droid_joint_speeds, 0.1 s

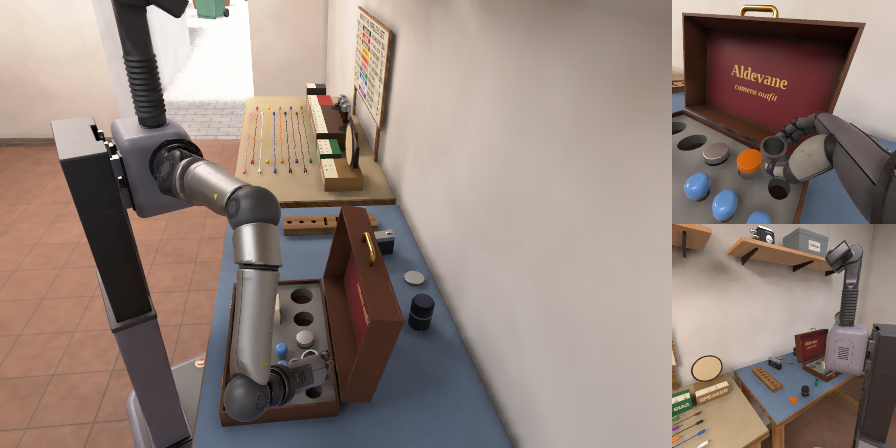R joints 144 71 -83 75 -100 97 75, 160 -546 112, 37 58 -73, 91 -36 18, 27, tips 13 21 104, 20 61 105, 5 59 105, -9 36 47. Torso joints 833. Base. Camera -111 -1015 803, 46 69 -56, 84 -54 4

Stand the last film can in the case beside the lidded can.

[0.00, 0.05, 0.01, -0.05, 0.03, 0.00, -0.01, 0.85, 0.000, 0.000, 0.000, 0.000, 0.000, 0.000, 0.000, 0.000, 0.000, 0.000, 0.000, 0.000, 0.000, 0.000, 0.000, 0.00]
